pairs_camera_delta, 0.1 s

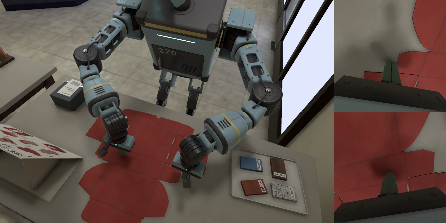R -191 177 838, -5 65 76, -95 -27 17, 0. L 73 258 787, -5 65 76, -91 -34 23, 0. Base. Camera 778, 4 -65 -76

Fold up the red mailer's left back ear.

R: position x=-1 y=+6 z=+7 rotation rx=-0.2 ry=-0.2 rz=+0.0 | L: position x=-2 y=+5 z=+6 rotation rx=+0.2 ry=+0.1 rz=+0.0 grip=+5 | base forward=+0 left=+0 turn_left=+0.0
